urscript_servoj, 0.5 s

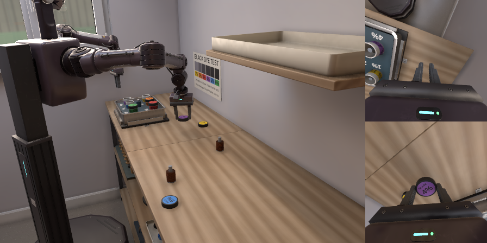R joints 105 69 -117 100 -66 3 86, 492 -358 85, 14 9 -99, -57 82 -1, 54. L joints 113 36 -128 73 -71 25 111, 585 300 147, 0 0 -100, 24 97 0, 15. Torso joints 731. Base. Camera -580 -1382 587, 68 65 -33, 68 -73 -6
servoj([1.8340, 1.2008, -2.0492, 1.7440, -1.1526, 0.0570, 1.5051]) # right
rq_move(131) # right
servoj([1.9708, 0.6205, -2.2404, 1.2745, -1.2456, 0.4300, 1.9443]) # left
rq_move(220) # left
set_torso([0.731])
set_base([0.000, 0.000, 0.0000])

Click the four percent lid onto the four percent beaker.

servoj([1.8412, 0.9568, -1.9660, 1.8452, -1.1961, 0.0587, 1.7975]) # right
rq_move(153) # right
servoj([1.9731, 0.6220, -2.2398, 1.2768, -1.2469, 0.4301, 1.9442]) # left
set_base([0.000, 0.000, 0.0003])
